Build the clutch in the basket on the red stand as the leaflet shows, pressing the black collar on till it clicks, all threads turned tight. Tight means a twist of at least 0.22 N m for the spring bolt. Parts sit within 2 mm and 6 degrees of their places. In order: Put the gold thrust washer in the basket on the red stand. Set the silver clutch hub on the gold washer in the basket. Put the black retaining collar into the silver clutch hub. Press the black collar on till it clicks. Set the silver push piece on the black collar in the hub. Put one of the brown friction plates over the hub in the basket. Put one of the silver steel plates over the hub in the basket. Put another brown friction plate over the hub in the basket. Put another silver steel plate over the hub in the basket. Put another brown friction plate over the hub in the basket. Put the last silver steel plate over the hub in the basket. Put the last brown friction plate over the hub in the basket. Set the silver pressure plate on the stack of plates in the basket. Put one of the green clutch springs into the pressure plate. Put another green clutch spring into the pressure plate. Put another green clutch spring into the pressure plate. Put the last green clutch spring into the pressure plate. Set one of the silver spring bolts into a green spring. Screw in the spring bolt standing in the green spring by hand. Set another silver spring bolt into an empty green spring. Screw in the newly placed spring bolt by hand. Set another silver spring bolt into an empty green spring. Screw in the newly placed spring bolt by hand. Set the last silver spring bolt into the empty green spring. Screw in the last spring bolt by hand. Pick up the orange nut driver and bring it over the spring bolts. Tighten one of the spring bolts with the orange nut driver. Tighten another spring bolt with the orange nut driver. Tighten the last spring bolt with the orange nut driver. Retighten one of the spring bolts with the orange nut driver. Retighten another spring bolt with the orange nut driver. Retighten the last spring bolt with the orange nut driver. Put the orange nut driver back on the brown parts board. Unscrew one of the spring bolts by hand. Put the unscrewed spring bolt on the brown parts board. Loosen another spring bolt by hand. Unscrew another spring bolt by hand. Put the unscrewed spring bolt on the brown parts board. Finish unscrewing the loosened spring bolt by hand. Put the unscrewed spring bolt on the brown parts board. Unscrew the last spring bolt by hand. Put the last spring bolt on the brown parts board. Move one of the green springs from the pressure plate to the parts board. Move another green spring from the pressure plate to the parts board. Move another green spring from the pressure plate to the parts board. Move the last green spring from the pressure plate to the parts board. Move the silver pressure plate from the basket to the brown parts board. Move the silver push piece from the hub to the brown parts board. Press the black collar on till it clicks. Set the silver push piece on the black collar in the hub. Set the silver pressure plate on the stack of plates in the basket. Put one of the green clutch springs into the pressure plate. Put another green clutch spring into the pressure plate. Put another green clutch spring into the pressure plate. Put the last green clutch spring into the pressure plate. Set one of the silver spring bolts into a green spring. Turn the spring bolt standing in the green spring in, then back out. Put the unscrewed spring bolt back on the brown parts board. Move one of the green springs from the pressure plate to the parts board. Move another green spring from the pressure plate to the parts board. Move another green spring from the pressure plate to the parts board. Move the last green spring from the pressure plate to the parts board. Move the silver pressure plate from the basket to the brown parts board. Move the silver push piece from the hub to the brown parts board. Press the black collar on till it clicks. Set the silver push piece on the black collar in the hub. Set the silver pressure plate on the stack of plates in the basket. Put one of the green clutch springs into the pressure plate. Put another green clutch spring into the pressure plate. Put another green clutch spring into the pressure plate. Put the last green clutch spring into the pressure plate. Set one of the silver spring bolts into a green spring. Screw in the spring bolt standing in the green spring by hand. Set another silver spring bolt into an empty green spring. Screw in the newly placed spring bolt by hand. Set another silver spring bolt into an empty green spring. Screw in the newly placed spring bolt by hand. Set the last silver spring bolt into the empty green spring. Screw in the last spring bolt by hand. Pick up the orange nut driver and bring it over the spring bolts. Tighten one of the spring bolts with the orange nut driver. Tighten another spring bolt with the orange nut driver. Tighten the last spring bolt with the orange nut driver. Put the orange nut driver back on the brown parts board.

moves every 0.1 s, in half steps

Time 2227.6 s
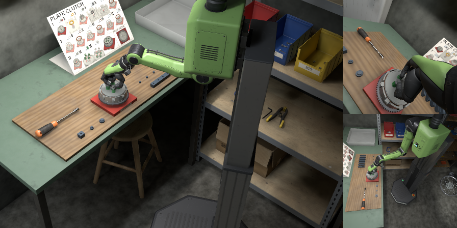C543 R451832652500600500407500536007t518531607i518562608m507543573r490540565e547790631

Rm500500501
hold
hold
Rt500505499i500495500
hold
Rt500504500i501495500
